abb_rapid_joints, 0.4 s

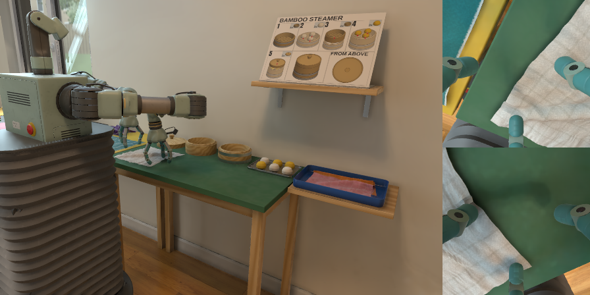R joints 87 36 -100 120 -136 104 23, 431 -156 29, 9 -8 -99, -87 -50 -3, 86, tips 0 -51 147, 44 26 147, -44 26 147. L joints 94 26 -104 103 -118 96 18, 474 106 54, -1 5 -100, 87 -49 -4, 85, tips 0 51 147, 44 -25 147, -44 -25 146. Torso joints 290. Base. Camera -556 -1108 484, 81 51 -28, 54 -84 3
T_ROB_R: MoveAbsJ [86.6,35.9,-99.6,120.2,-136.4,103.7,23.4], vmax, fine, tool0;
T_ROB_R: g_MoveTo 85.9;
T_ROB_R: Set_thumb [0.0,-51.1,146.6];
T_ROB_R: Set_index [43.9,25.5,146.6];
T_ROB_R: Set_middle [-44.1,25.6,146.8];
T_ROB_L: MoveAbsJ [94.3,26.1,-104.1,103.4,-118.4,96.3,18.0], vmax, fine, tool0;
T_ROB_L: g_MoveTo 85.4;
T_ROB_L: Set_thumb [0.0,51.2,146.7];
T_ROB_L: Set_index [43.6,-25.4,146.6];
T_ROB_L: Set_middle [-43.7,-25.2,146.4];
Set_torso [290.0];
Set_base [0.0,0.0,0.0];

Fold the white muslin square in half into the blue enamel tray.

T_ROB_R: MoveAbsJ [85.4,35.9,-100.1,120.2,-137.4,103.0,24.0], vmax, fine, tool0;
T_ROB_R: g_MoveTo 86.1;
T_ROB_R: Set_thumb [0.0,-51.5,146.6];
T_ROB_R: Set_index [44.8,25.2,146.6];
T_ROB_R: Set_middle [-44.3,25.6,146.7];
T_ROB_L: g_MoveTo 86.0;
T_ROB_L: Set_thumb [0.0,50.9,147.4];
T_ROB_L: Set_index [44.6,-25.3,146.4];
T_ROB_L: Set_middle [-44.3,-25.8,146.2];
